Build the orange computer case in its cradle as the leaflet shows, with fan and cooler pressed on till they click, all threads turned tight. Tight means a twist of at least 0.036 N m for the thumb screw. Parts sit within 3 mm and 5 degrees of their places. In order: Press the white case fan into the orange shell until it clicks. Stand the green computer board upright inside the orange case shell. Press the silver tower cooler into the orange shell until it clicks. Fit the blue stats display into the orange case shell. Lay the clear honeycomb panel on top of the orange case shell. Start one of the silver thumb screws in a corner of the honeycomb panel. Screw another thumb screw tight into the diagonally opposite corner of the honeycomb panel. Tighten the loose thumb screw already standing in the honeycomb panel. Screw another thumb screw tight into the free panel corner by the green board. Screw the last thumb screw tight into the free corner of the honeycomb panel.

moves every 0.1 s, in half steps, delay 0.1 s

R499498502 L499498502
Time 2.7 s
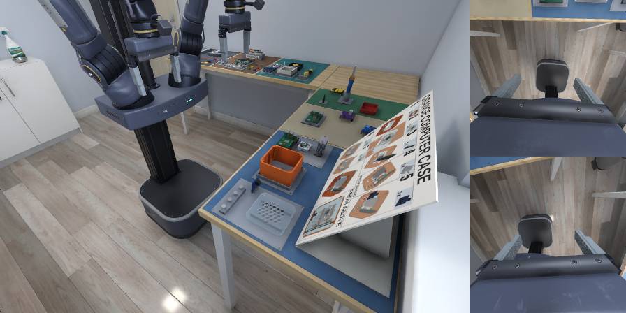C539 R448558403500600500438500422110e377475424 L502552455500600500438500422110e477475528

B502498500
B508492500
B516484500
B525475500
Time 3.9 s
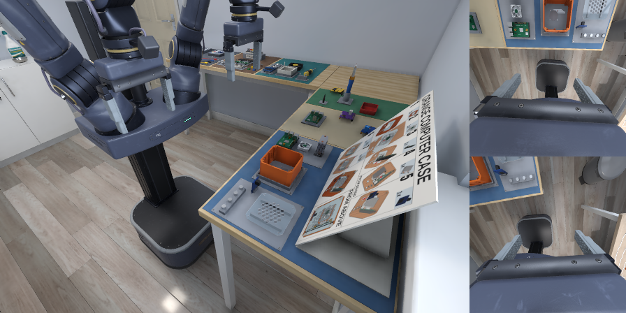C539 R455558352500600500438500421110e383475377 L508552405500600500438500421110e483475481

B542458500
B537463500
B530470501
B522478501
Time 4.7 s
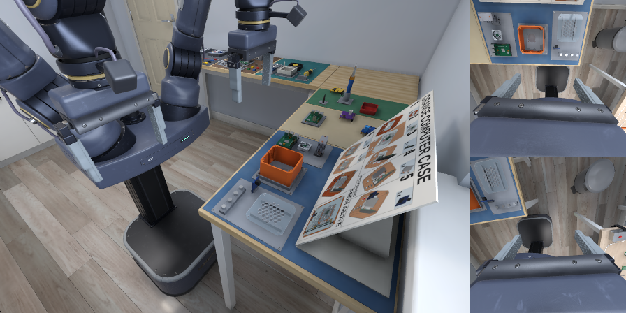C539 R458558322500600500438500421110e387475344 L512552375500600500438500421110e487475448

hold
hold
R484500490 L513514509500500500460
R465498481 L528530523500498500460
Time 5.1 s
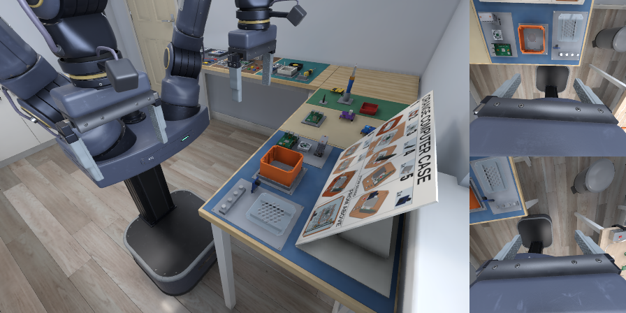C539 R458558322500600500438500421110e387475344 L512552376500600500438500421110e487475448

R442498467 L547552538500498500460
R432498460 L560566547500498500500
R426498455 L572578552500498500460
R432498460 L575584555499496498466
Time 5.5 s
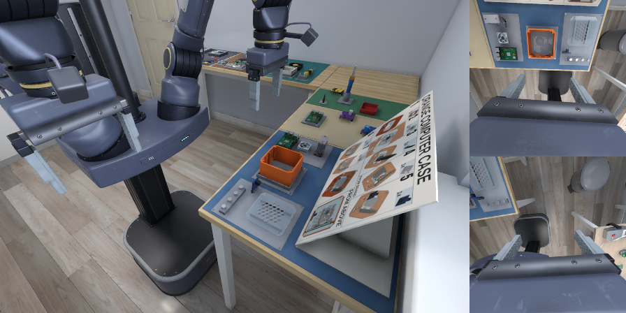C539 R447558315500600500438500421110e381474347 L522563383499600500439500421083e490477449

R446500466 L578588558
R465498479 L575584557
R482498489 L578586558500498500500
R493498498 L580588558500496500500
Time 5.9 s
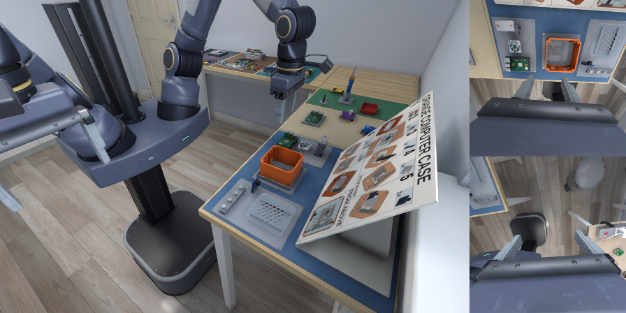C539 R437557309500600500438500421110e376474350 L538582395500600500441500420056e497481448

L577586556
L575586555499496498500
L567582551
L557570544
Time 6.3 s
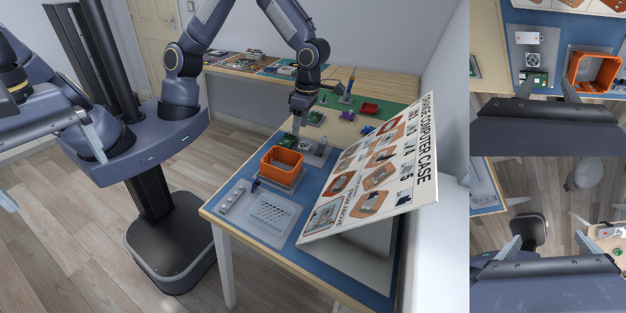C539 R437557309500600500438500421110e375474351 L554600406499600500443500418056e509489446

L543554533499498498500
L527536521
L511518509
hold
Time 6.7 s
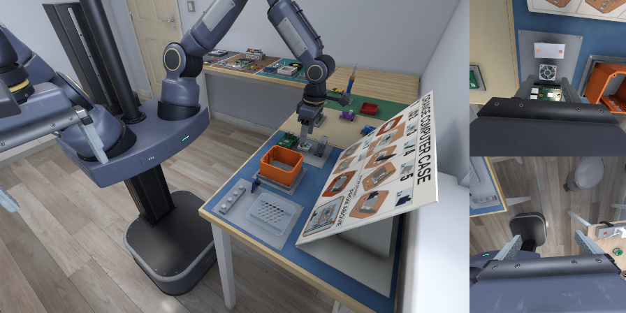C539 R437557309500600500438500421110e375474351 L562610412500600500444500417056e517497446

L500498500500500500500
hold
hold
hold
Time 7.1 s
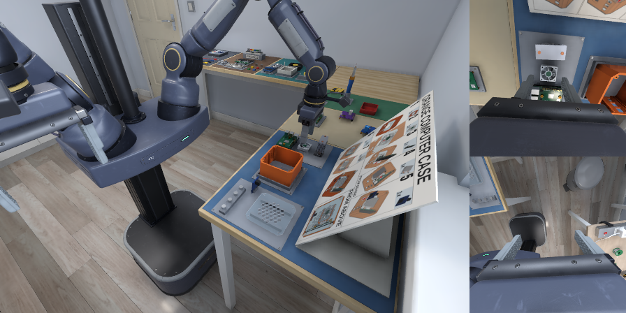C539 R437557309500600500438500421110e375474351 L563611412500600500444500417056e517498446

hold
R496498501 L496498501
L496496501
hold
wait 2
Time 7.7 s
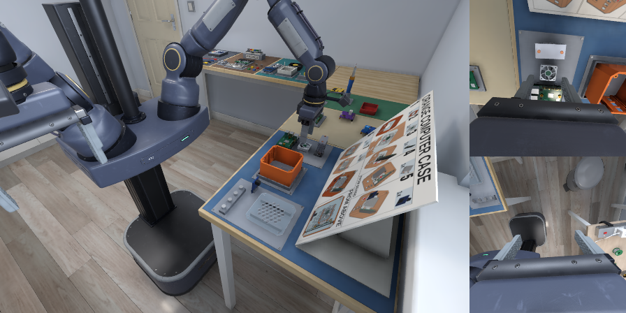C539 R437557309500600500438500421110e375474351 L562610412500600500444500417056e517497446

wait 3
L498524501
L498546499
L498550499
L500536500
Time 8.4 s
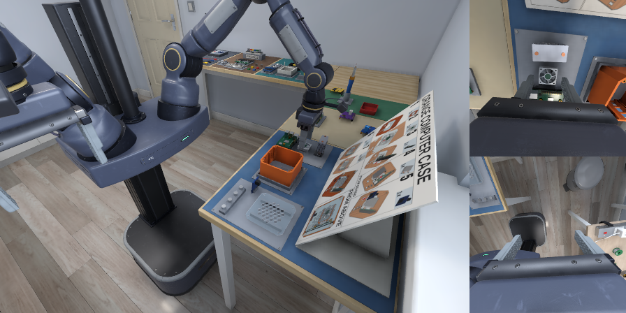C539 R437557309500600500438500421110e375474351 L562616412500600500444500417056e519500444

R497498503 L499520502
hold
hold
L498498501500500500460
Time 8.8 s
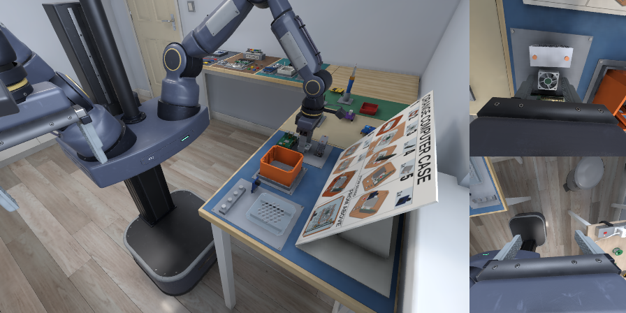C539 R436557309500600500438500421110e375474351 L562620412500600500444500417056e521503443

L498498501500500500460
L498498501500500500460
hold
L498498501500500500460
L498498501500500500490
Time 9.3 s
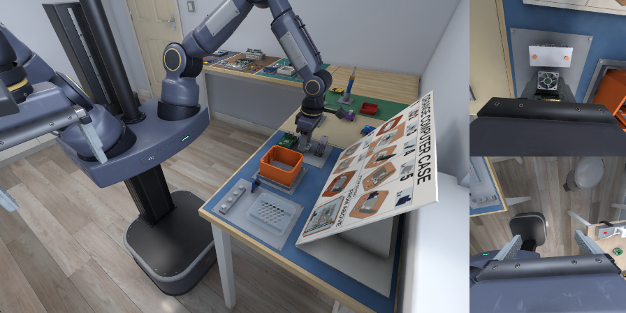C539 R436557309500600500438500421110e375474351 L562620412500600500444500417039e521503443

L498500501500500500490
L498500501500500500490
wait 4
L498492501
L498480499500498500500
L490460488499484498500
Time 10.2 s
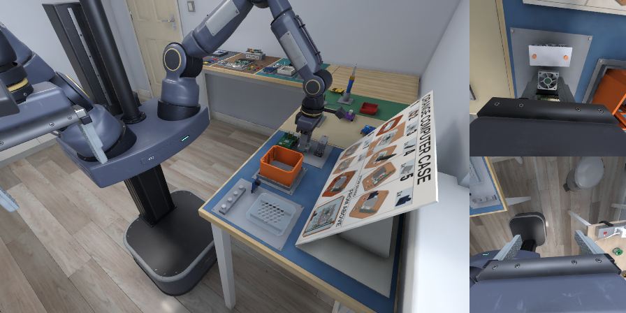C539 R436557309500600500438500421110e375474351 L562619412500600500444500417039e521502443

L480444477499464498500
L466440456500436500500
L454446443501416502500
L447456434500404500500
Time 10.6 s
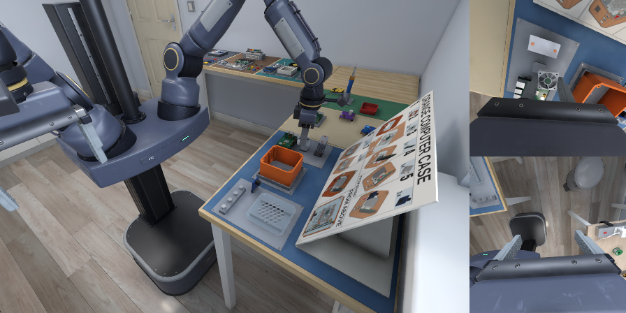C539 R436557309500600500438500421110e375474351 L558609405500600500473500404039e515496441

L446460431500398500500
L446470432500398500500
L447478434498400501500
L453488441498412501500
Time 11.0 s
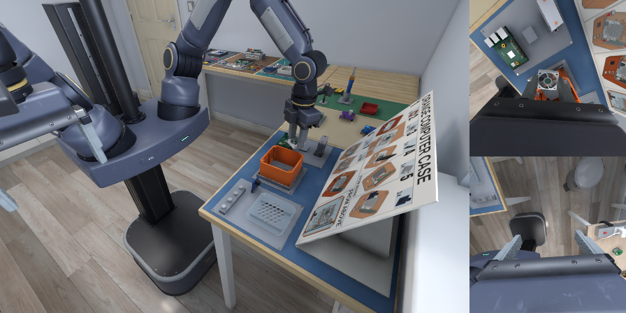C539 R436557309500600500438500421110e375474351 L547602391500600500543500410039e504490429

L460496449498424501500
L471504465500446500500
L481510479500464500500e491506478
L491508492500482500500
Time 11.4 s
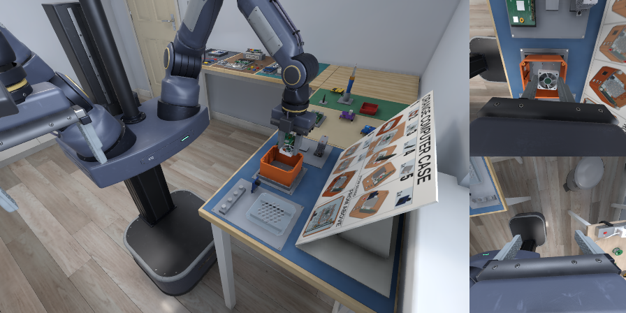C539 R436557309500600500438500421110e375474351 L539602381500600500580500440039e497489420

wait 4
L501500502
hold
hold
hold
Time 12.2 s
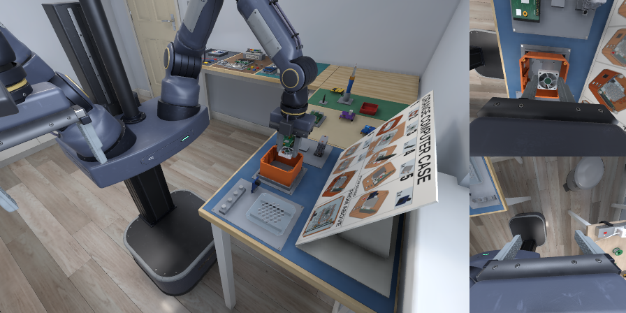C539 R436557309500600500438500421110e375474351 L539603381500600500583500444039e497489419

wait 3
L501508502
L501520502
L500540500
L498554501
L499560502
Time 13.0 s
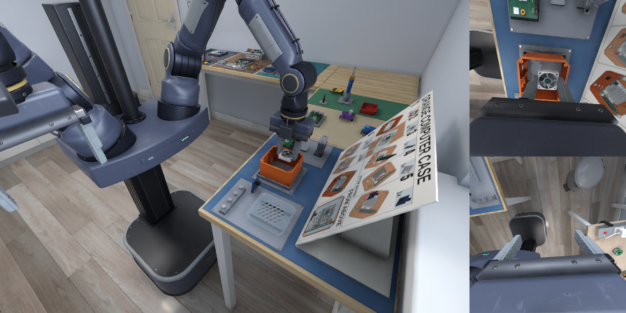C539 R436557309500600500438500421110e375474351 L539607381500600500583500444039e498492417

L499556502
L499542502
L498526501
L498516501
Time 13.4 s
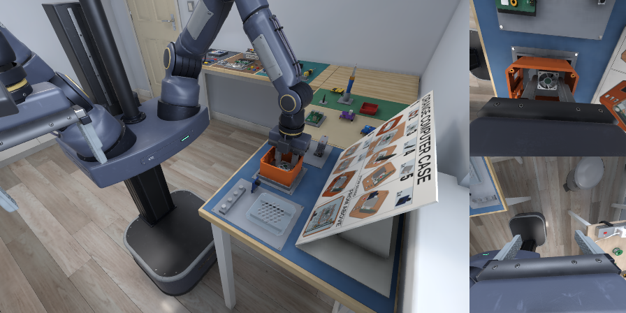C539 R436557309500600500438500421110e375474351 L539618381500600500583500444039e502498412

L499514502
L501508502
L501502502
hold
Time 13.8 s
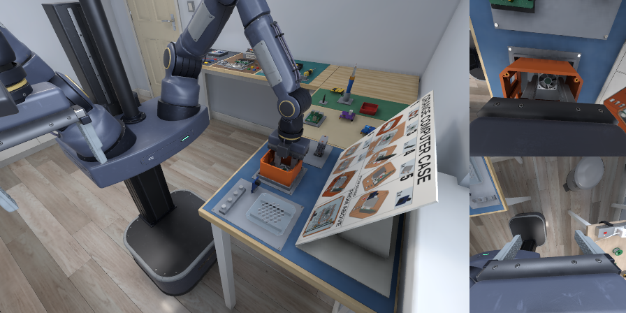C539 R436557309500600500438500421110e375474351 L539621381500600500583500444039e503499411

hold
L499508502
L499516502
L499524502
L499530502
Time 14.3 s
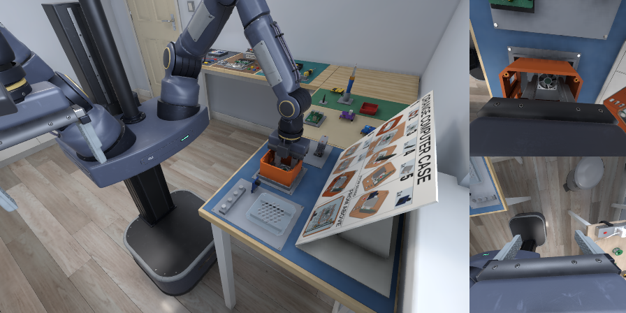C539 R436557309500600500438500421110e375474351 L539621381500600500583500444039e504500411

hold
hold
L501514502
L501502502500500500510
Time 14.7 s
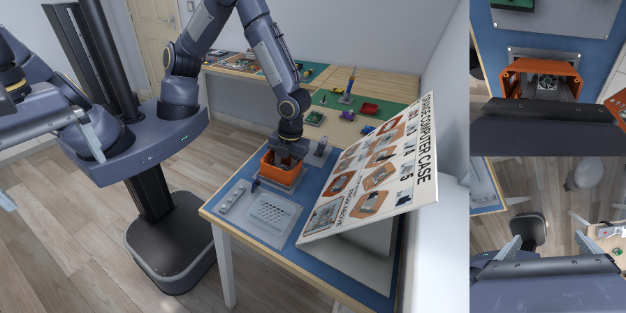C539 R436557309500600500438500421110e375474351 L539621381500600500583500444039e504500411

L501498502500500500507
hold
hold
hold
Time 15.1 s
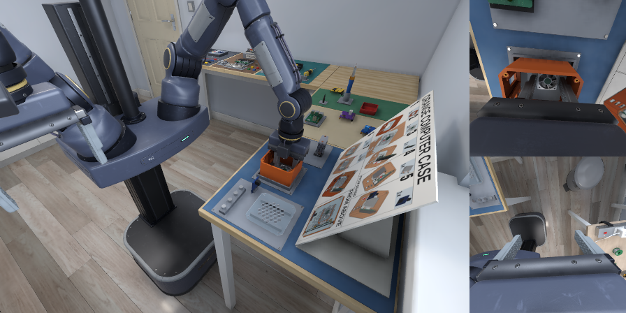C539 R436557309500600500438500421110e375474351 L539621380500600500583500444046e503500411

L499498502
hold
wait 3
L499484502
L499468502
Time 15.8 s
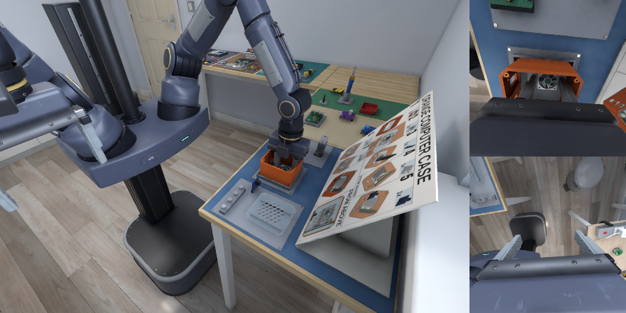C539 R436557309500600500438500421110e375474351 L539621381500600500583500444046e503500411

L498450501
L498440501
L500436500
L500442506500502500540
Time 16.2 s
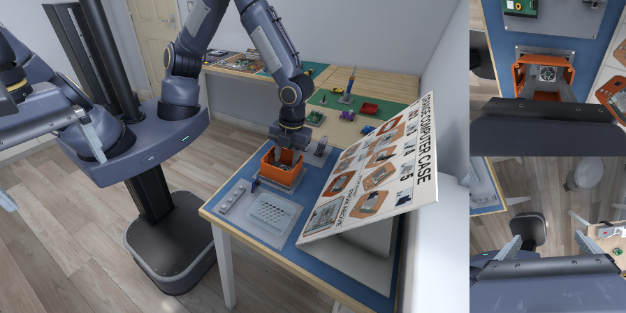C539 R436557309500600500438500421110e375474351 L539611381500600500583500444046e500494414

L501456523498518494540
L501474546497538489540
L504488570496562480540
L505500588498580471540
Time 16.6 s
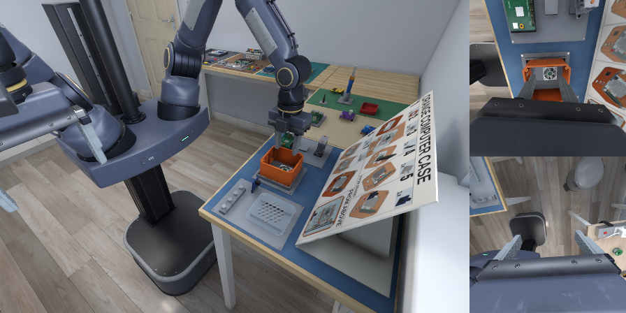C539 R436557309500600500438500421110e375474351 L539603386505600498571495430056e497488422

L506508598500590465540
L504510599501592462527
L504514599504594459500
L503516595506590458500
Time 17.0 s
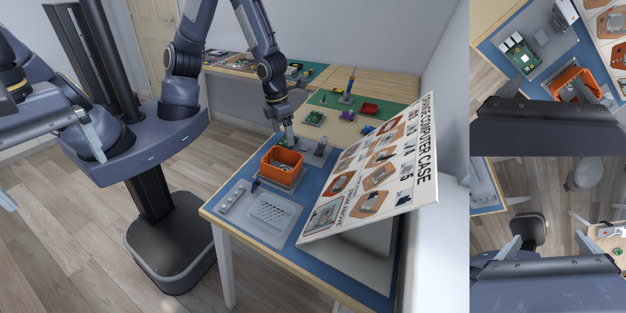C539 R436557309500600500438500421110e375474351 L541605406526596487512484402104e495481437

L500518585509584462500
L498516571511574466500e508512471
L498516555510556472500e514518456
L498514534507536481500e518520463
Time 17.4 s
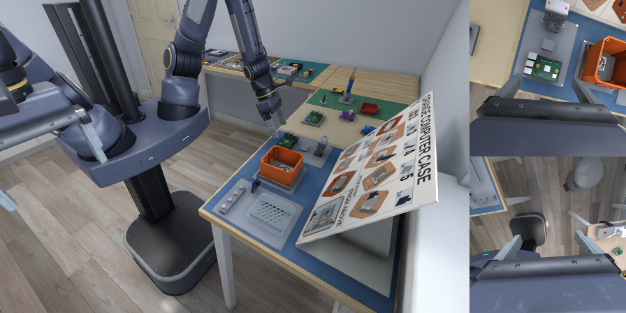C539 R436557309500600500438500421110e375474351 L541609423539588474454495412104e496481439

L501508516503516491500e513514481
Le506506492
hold
L500498500500500500500
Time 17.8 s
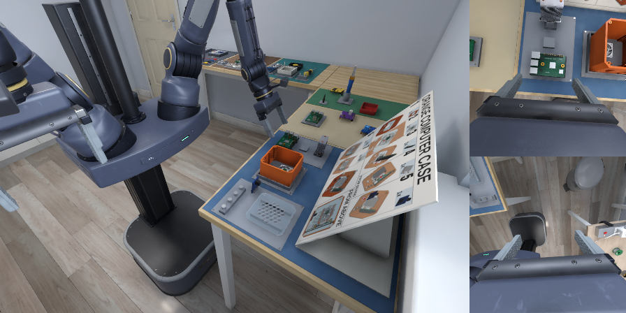C539 R436557309500600500438500421110e375474351 L541610426541587472444500417104e498484434

hold
hold
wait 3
L500510500
L502522499
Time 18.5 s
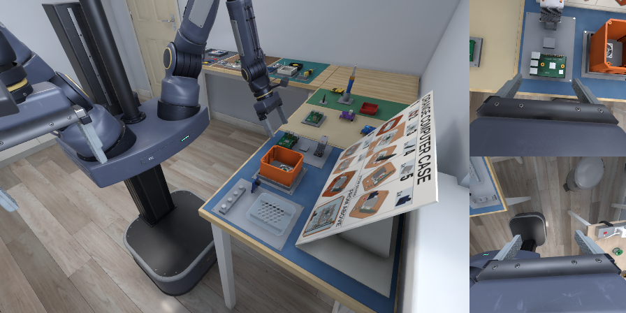C539 R436557309500600500438500421110e375474351 L541610426541587472444500417104e498484435

L504532499
L504536499
L503538497
L503538497
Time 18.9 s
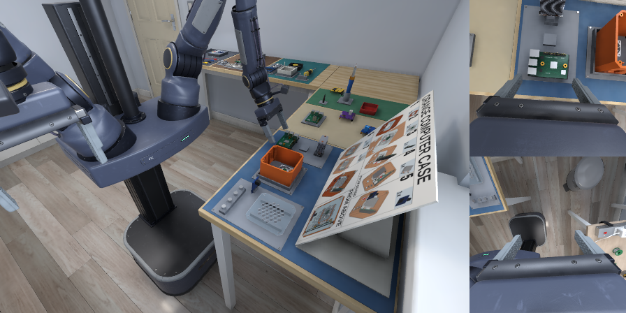C539 R436557309500600500438500421110e375474351 L542617425541587472444500417104e503489428

L501522498
hold
hold
L499498502500500500460
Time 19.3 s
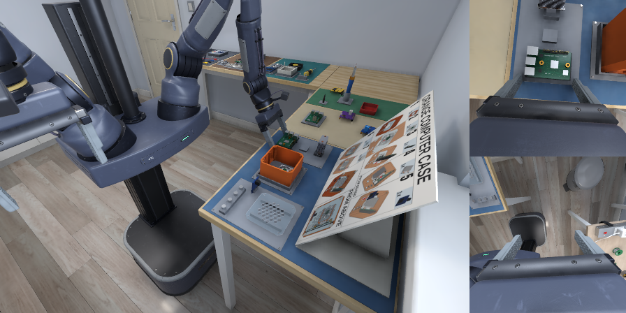C539 R436557309500600500438500421110e375474351 L542621425541587472444500417104e507495424

L499500502500500500460
L501500502500500500460
hold
L498498501500500500460
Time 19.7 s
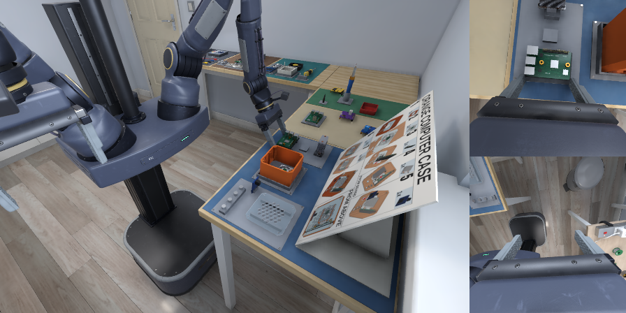C539 R436557309500600500438500421110e375474351 L542621425541587472444500417091e508495424

L498498501500500500490
L498498501500500500490
L500498500500500500490
hold
hold
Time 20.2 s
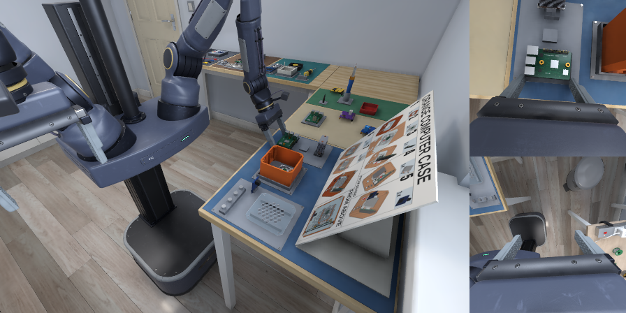C539 R436557309500600500438500421110e375474351 L542621425541587472444500417091e507495424

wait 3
L499490502
L498480501500498500500e483482505
L497460490506490505500
L494444479514480512500
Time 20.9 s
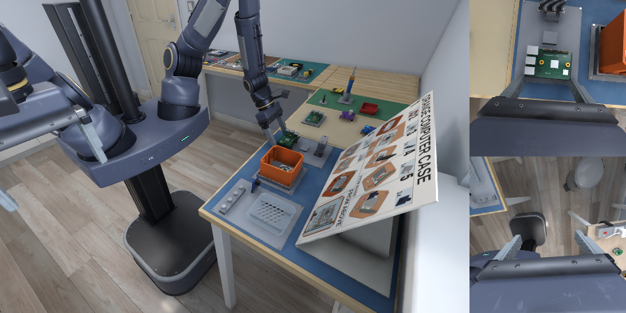C539 R436557309500600500438500421110e375474351 L542619425541587473445500417091e506493425

L489438464518466520500
L489444455518456526500
L488450447514446531500
L487450443507438538500
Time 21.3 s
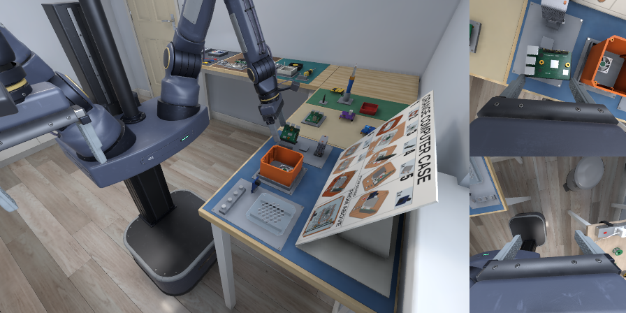C539 R436557309500600500438500421110e375474351 L541607416532595493468504405091e494481434

L482454439496434543500
L482458441486438544500
L485464444478442546500e536518529
L488466447474444547500e540522530
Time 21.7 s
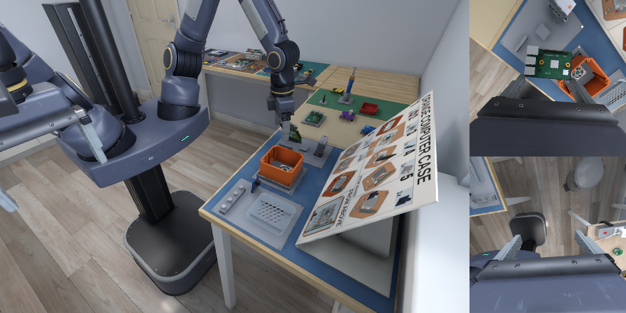C539 R436557309500600500438500421110e375474351 L538598403504600497512496401091e496481441

L492472452472448546500
L493474456469454545500
L494476458466458548500
L495478462466460548500
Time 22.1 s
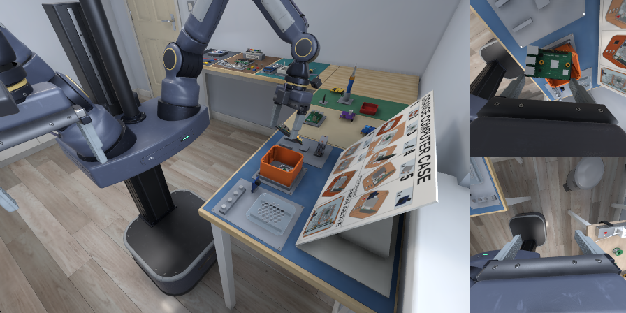C539 R436557309500600500438500421110e375474351 L536592393477593473549488414091e504485447

L495480464467464550500
L495482464467466550500
L496484466468470547500
L497486470469474545500
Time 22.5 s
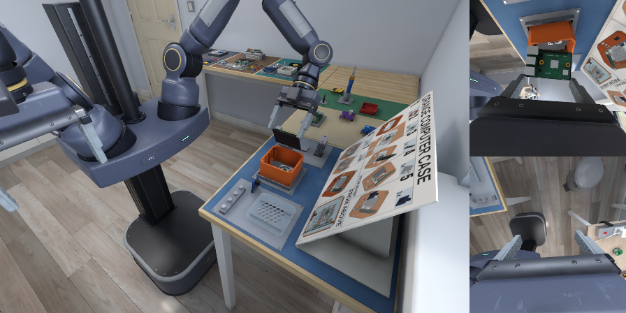C539 R436557309500600500438500421110e375474351 L536588385458572445573491432091e513492451

L497490476474480537500
L499496484481486527500
L500498492490492516500
hold
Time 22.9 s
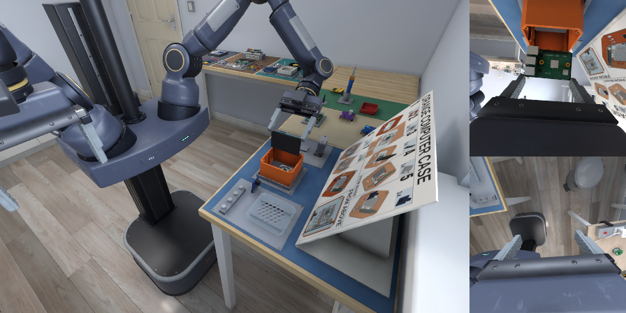C539 R437557309500600500438500421110e375474351 L536586380451551429582499443091e520500454

hold
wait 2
L496500501
L496500499
hold
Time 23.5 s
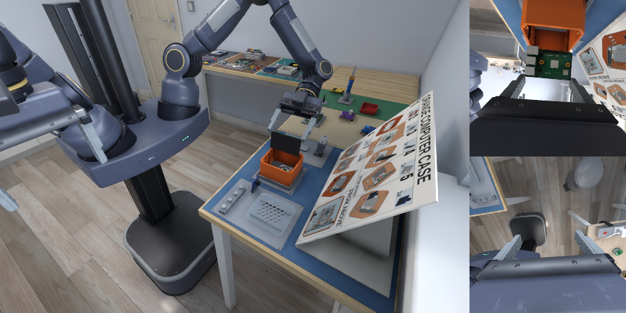C539 R436557309500600500438500421110e375474351 L536587380451550428583500444091e521501455

hold
hold
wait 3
L485502484
L473506464
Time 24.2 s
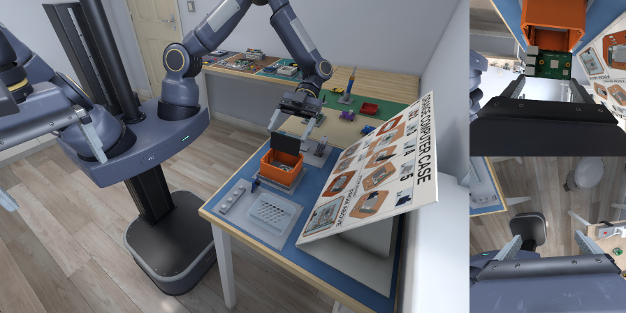C539 R436557309500600500438500421110e375474351 L536587380451550428583500444091e521501455

L468514455
L474520462502498499500
L483520478
L494514493
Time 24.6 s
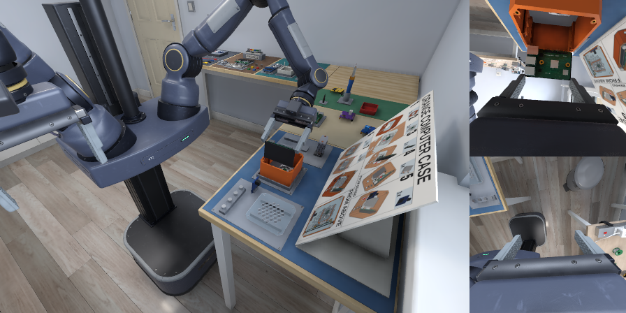C539 R436557309500600500438500421110e375474351 L530590372451550428583501444091e521502451

L498512501
L499512502
L499508502
hold
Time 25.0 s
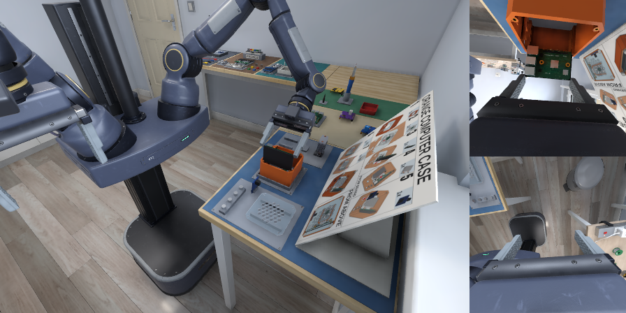C539 R436557309500600500438500421110e375474351 L530593371451550428583501444091e523504450

hold
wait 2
L498512501
L498528501
L500538500
